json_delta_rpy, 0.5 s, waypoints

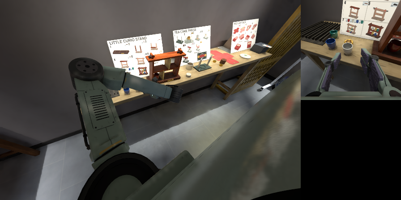R 652 -294 866, 89 12 -45, 14 -99 1, 56. Base. Camera 221 -43 1328, 54 -36 -76, -55 -83 0

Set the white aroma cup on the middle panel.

{"arm": {"position": {"x": 12.1, "y": 12.0, "z": -6.2}, "rotation": {"roll": 0.2, "pitch": 1.1, "yaw": 2.0}}, "base": {"forward": 0.0, "left": -0.1, "turn_left": 0.0}}
